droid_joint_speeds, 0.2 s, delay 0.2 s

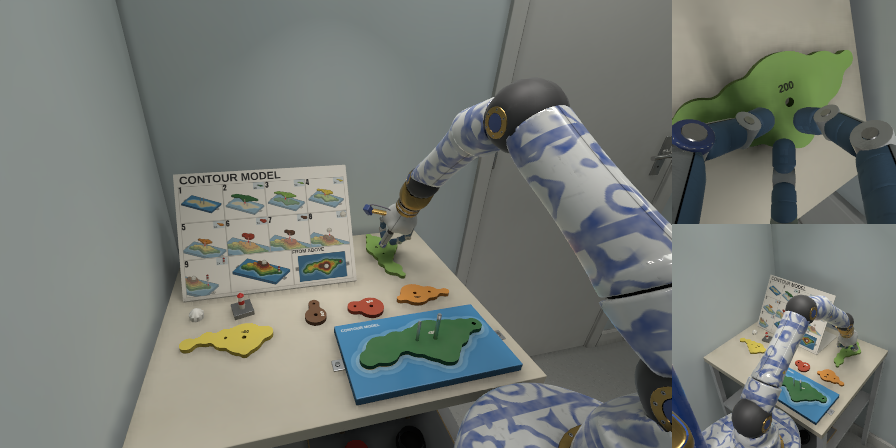R joints -7 49 -8 83 28 21 26, 726 40 48, 49 9 -87, 62 -74 27, 17, tips 0 -17 147, 14 8 146, -14 8 146. Torso joints 519. Base. Camera -49 376 529, 86 -21 -46, -23 -97 1

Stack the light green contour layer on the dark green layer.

[0.01, 0.08, 0.02, -0.04, 0.01, -0.04, -0.02, 0.88, 0.000, 0.000, 0.000, 0.000, 0.000, 0.000, 0.000, 0.000, 0.000, 0.000, 0.000, 0.000, 0.00]
